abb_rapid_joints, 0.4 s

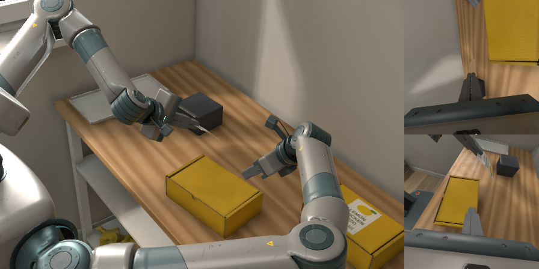R joints 101 45 -98 90 -51 64 -55, 652 -142 132, -2 64 -77, 100 3 0, 0. L joints 120 23 -112 128 -129 82 24, 642 64 185, 82 1 -57, -57 -1 -82, 0. Torso joints 538. Base. Camera -185 -825 1034, 56 58 -59, 73 -68 3
T_ROB_R: MoveAbsJ [101.0,45.0,-98.1,90.1,-50.5,63.9,-55.0], vmax, fine, tool0;
T_ROB_R: g_MoveTo 0.0;
T_ROB_L: MoveAbsJ [119.6,22.5,-112.4,127.9,-128.5,82.2,23.7], vmax, fine, tool0;
T_ROB_L: g_MoveTo 0.3;
Set_torso [538.0];
Set_base [0.0,0.0,0.0];

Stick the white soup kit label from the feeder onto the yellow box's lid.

T_ROB_R: g_MoveTo 0.4;
T_ROB_L: MoveAbsJ [119.4,6.1,-106.6,123.7,-121.0,90.5,32.6], vmax, fine, tool0;
T_ROB_L: g_MoveTo 0.0;
Set_base [0.1,0.0,0.0];
